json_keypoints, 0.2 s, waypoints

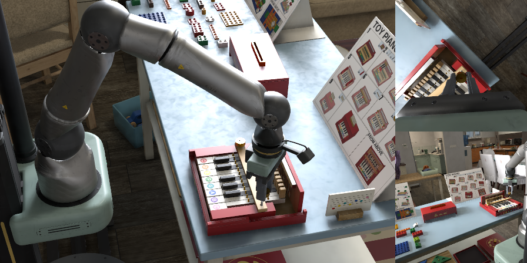R 473 -248 102, 0 0 -100, -66 -75 0, 25. Base. Camera 122 -1170 1059, 17 76 -63, 98 -22 -1
{"arm": {"points": [472.8, -247.5, 221.5, 487.4, -231.1, 101.4, 457.9, -264.7, 101.6]}, "base": [0.0, 0.0, 0.000]}

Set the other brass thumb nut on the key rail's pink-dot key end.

{"arm": {"points": [470.3, -249.0, 209.5, 476.5, -241.5, 89.5, 464.0, -257.4, 89.5]}, "base": [0.0, -0.5, 0.000]}
